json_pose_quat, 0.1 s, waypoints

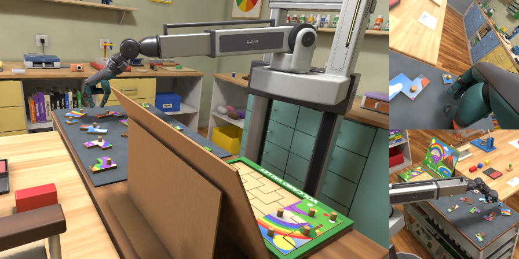R 652 -450 79, 1 1 -100, 76 -65 1, 17, tips 15 32 122, 24 64 123, 6 64 123, -9 31 78, -18 32 70. Base. Camera 1194 398 360, -76 -56 -34, -62 78 9
{"arm": {"position": [0.652, -0.450, 0.079], "rotation": [0.001, -0.908, -0.419, -0.008], "gripper": 0.017, "thumb": [0.015, 0.032, 0.122], "index": [0.024, 0.064, 0.123], "middle": [0.006, 0.064, 0.123], "ring": [-0.009, 0.031, 0.078], "little": [-0.018, 0.032, 0.070]}, "base": [0.000, 0.000, 0.000]}

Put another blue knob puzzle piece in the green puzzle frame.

{"arm": {"position": [0.648, -0.504, 0.078], "rotation": [0.002, -0.910, -0.415, -0.007], "gripper": 0.023, "thumb": [0.015, 0.028, 0.122], "index": [0.024, 0.067, 0.123], "middle": [0.006, 0.067, 0.123], "ring": [-0.009, 0.031, 0.077], "little": [-0.018, 0.032, 0.071]}, "base": [0.001, 0.000, 0.000]}
